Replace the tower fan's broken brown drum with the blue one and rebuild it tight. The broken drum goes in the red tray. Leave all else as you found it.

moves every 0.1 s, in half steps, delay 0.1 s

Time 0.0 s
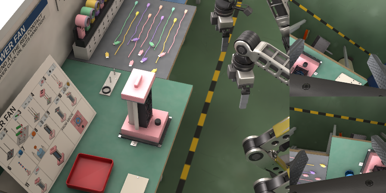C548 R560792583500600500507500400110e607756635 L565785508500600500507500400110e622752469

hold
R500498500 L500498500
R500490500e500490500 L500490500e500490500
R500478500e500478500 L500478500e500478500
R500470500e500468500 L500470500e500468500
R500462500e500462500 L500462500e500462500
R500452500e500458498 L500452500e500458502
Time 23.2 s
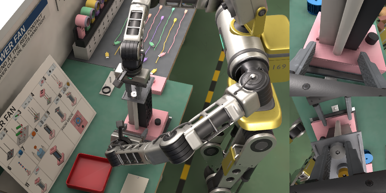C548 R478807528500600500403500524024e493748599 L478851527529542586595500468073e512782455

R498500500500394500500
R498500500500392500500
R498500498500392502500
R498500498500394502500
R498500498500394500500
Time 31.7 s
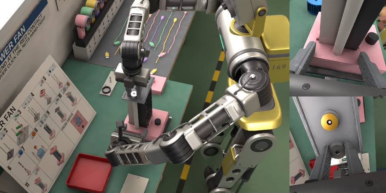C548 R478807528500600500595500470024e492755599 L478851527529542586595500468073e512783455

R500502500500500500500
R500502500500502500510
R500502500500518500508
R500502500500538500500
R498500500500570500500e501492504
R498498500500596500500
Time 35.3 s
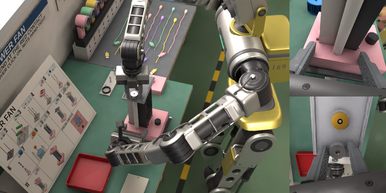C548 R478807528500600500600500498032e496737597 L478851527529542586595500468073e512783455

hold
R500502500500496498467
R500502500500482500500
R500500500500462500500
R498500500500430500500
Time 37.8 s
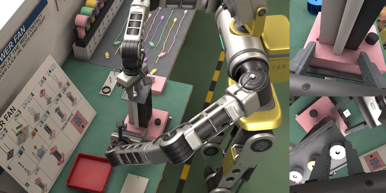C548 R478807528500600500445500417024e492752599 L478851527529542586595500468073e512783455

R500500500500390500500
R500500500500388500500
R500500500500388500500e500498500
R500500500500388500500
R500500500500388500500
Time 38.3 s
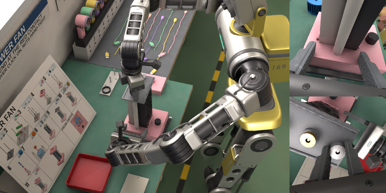C548 R478807528500600500544500410024e492753599 L478851527529542586595500468073e512782455

R500500500500388500500
R500500500500396500500
R500500500500436500500
R500500500500478500500
R500500500500496500500
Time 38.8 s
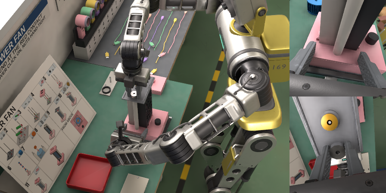C548 R478807528500600500595500470024e492754599 L478851527529542586595500468073e512782455

hold
R500500500500502500510
R500500500500518500508
R498500500500538500500
R498500500500570500500
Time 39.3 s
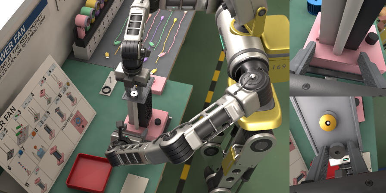C548 R478807528500600500592500462032e492754599 L478851527529542586595500468073e512782455

R498500500500596500500
R500500500500608500500
R500500500500612500500
R500502500498612500500
R498502500498610500500
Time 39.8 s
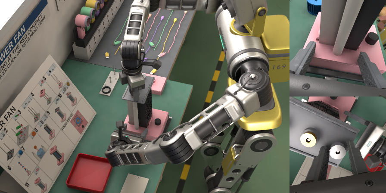C548 R478806528500600500525500403032e492753599 L478851527529542586595500468073e512782455

R498500500500610498500
R500500500500612498500e502486500
R500500500500612500500
R498500500500612500500
R498500498500610500500
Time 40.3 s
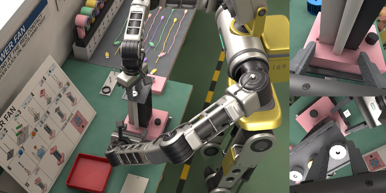C548 R478806528500600500429500430032e492751599 L478851527529542586595500468073e512783455

R498500500500610500500
R500500500500612500500
R500502500500612500500
R500502500500610500500
R498500500498610500500
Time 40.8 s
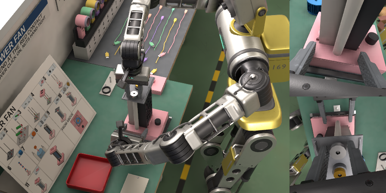C548 R478807528500600500403500526032e492749599 L478851527529542586595500468073e512783455

R498500500498612500500
R500500500500612500500
R500500500500610498500e504480499
R500500500500610498500
R498500500500612500500
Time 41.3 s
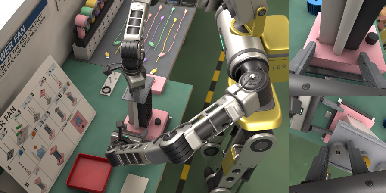C548 R478806528500600500474500596032e493746599 L478851527529542586595500468073e512782455

R498502500500612500500
R500500500500612500500
R500500500500612500500
R500500500500610498500
R500500500500610498500
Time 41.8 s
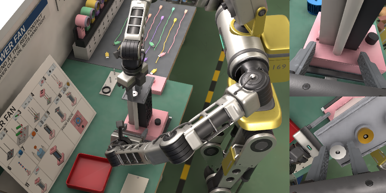C548 R478807528500600500571500571032e494742598 L478851527529542586595500468073e512782455

R498500500500612500500
R498500500500604500500
R500500500500564500500
R500502500500522500500
hold
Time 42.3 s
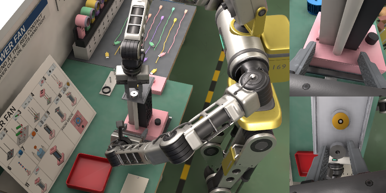C548 R478806528500600500600500498032e495738597 L478851527529542586595500468073e512782455

R498500500500500500500
hold
R500500500500496500468
R500500500500482500500
R500500500500462500500
R500500500500430500500
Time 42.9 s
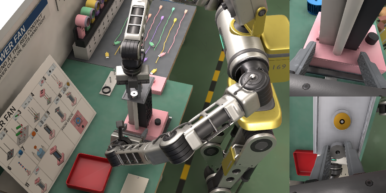C548 R478806528500600500600500507024e495738597 L478851527529542586595500468073e512782455

R500500500500404500500
R498500500500392500500
R498500500500390500500
R498500500500390500500
R498500500500388500500
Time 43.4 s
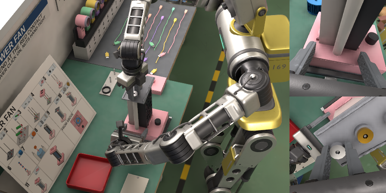C548 R478806528500600500555500584024e494742598 L478851527529542586595500468073e512782455

R498500500500388500500
R498500500500388502500
R498500500500390502500
R498500500500390502500
R498500500500388502500
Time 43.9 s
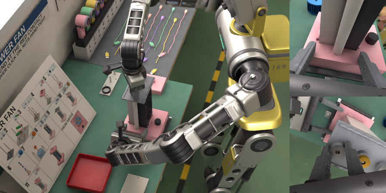C548 R478806528500600500455500589024e493746599 L478851527529542586595500468073e512782455

R498500500500388502500
R498500498500388502500
R498500498500388502500
R498500498500388502500
R498500498500390502500
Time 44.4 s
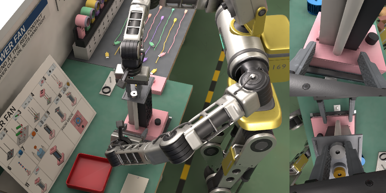C548 R478806528500600500400500506024e492749599 L478851527529542586595500468073e512782455

R498500500498390502500
R500500500498388500500
R500500498498388502500
R500500498498388500500
R500500498498388500500e500498500
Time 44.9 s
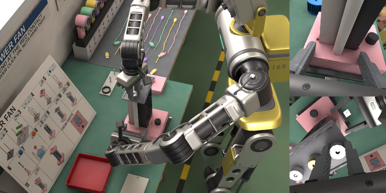C548 R478806528500600500445500417024e492752599 L478851527529542586595500468073e512782455

R500500498498388500500
R500500500498390500500
R500500500498390500500
R500500500500388500500
R500500500500388500500
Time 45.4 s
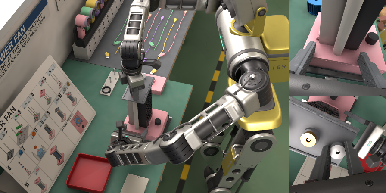C548 R478806528500600500544500410024e492753599 L478851527529541586595500468073e512783455

R500500500500388500500
R500500500500396500500
R500500500500436500500
R500498500500476500500
hold
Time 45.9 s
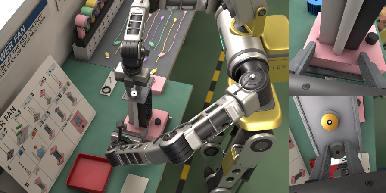C548 R478806528500600500595500470024e492754599 L478851527529542586595500468073e512783455

R500496500
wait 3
R500496500500518500510
R500496500500540500508
R500496500500570500500
R498502500500594498500
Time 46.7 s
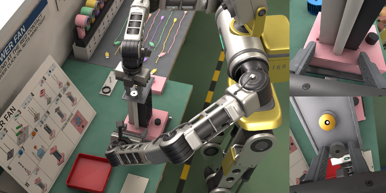C548 R478806528499600500591501458032e492754599 L478851527529542586595500468073e512782455

R498504500498604498500
R500502500498606500500
R500502500500606500500
R500502500500606500500
R498500500500606500500
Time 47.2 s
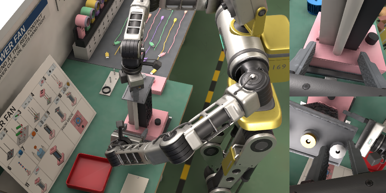C548 R478806528500600500519500402032e492753599 L478851527529542586595500468073e512783455

R498500500500606500500e502488500
R500502500500606498500
R500502500500606498500
R498500500500606500500
R498500500500608500500
